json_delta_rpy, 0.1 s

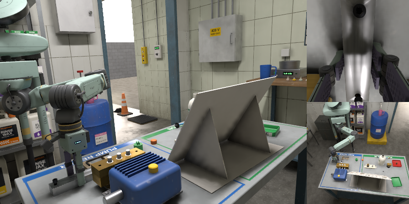R 727 -69 22, 0 0 -100, -98 22 0, 38. Base. Camera 1293 -399 361, -60 77 -20, 79 60 -6

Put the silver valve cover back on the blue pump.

{"arm": {"position": {"x": 0.1, "y": 0.0, "z": 2.0}, "grip": 0.00}}
